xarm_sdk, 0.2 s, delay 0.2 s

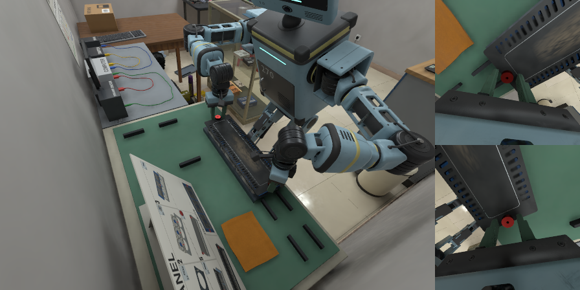R 421 19 930, 0 0 -100, 98 -21 0, 39. L 424 409 928, -1 0 -100, -76 -65 0, 39. Base. Camera 788 614 1515, -36 -56 -75, -87 48 5
right.set_servo_cartesian([420.7, 18.9, 930.1, 179.8, 0.2, 77.7])
right.set_gripper_position(302)
left.set_servo_cartesian([423.7, 408.8, 928.5, 179.8, 0.2, -49.7])
left.set_gripper_position(302)
base.move(0.0, 0.0, 0.0)

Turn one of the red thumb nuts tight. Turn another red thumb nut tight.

right.set_servo_cartesian([421.0, 18.8, 930.4, 180.3, 0.4, 129.1])
left.set_servo_cartesian([423.8, 408.8, 928.5, 180.2, 0.1, 2.0])
